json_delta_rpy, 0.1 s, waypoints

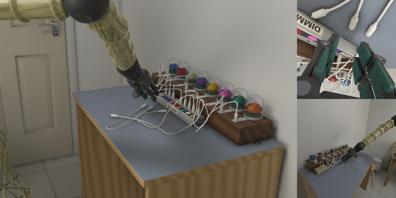R 796 -17 72, 51 49 -71, -69 72 0, 35. Base. Camera 457 -1413 591, 22 91 -35, 97 -23 1

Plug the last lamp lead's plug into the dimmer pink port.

{"arm": {"position": {"x": 1.9, "y": -0.5, "z": -36.0}, "rotation": {"roll": 0.0, "pitch": 0.0, "yaw": 2.0}, "grip": 0.20}, "base": {"forward": 0.1, "left": 0.0, "turn_left": 0.0}}
